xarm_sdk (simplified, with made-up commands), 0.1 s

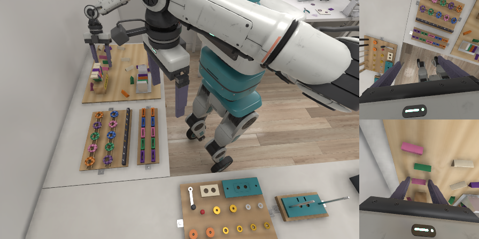R 512 -504 882, 19 33 -92, -86 51 0, 61. L 423 123 1168, 0 0 -100, 0 -100 0, 128. Base. Camera 569 419 1532, -30 -47 -83, -86 52 2
right.set_servo_cartesian([511.7, -504.1, 882.0, 179.8, 22.6, -121.0])
right.set_gripper_position(408)
left.set_servo_cartesian([423.0, 122.8, 1168.1, -180.0, -0.1, 0.0])
left.set_gripper_position(850)
base.move(0.0, 0.0, 0.0)

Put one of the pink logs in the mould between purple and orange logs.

right.set_servo_cartesian([512.6, -503.7, 876.0, 179.9, 22.6, -120.9])
left.set_servo_cartesian([422.7, 123.1, 1168.2, -180.0, -0.1, 0.0])
base.move(-0.2, 0.0, 0.0)
